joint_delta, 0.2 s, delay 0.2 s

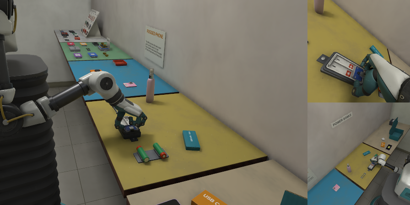R joints -8 14 119 2 -75 20, 396 -306 910, 0 0 -100, 97 -23 0, 30, tips 15 17 107, 16 80 108, 6 44 70, -10 40 61, -22 40 54. Torso joints 447. Base. Camera 5 -1065 1381, 50 78 -39, 85 -52 6

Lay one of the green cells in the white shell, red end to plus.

R510513534511456507499t500500500i500498500m500500503r500500502l501500505 B500500500
